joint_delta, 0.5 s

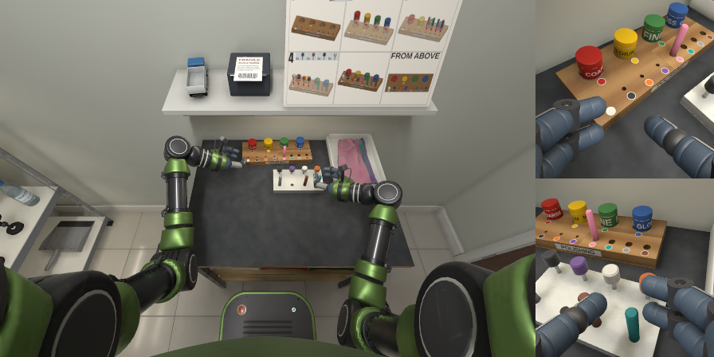R joints 21 -5 112 69 -96 36, 551 -198 111, 79 36 -49, 41 -91 0, 26, tips 0 -22 146, 12 21 147, -12 21 147. L joints 7 14 94 64 -104 40, 628 109 116, 59 -53 -62, -67 -74 0, 29, tips 0 24 145, 12 -22 147, -12 -23 147. Torso joints 595. Base. Head 0 57. Camera 103 0 787, 54 0 -84, 0 -100 0

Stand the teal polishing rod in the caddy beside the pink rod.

R508499443498509442497t500502499i500499500m500499500 L500500500500500500501t500500500i500500500m500500500 B500500500
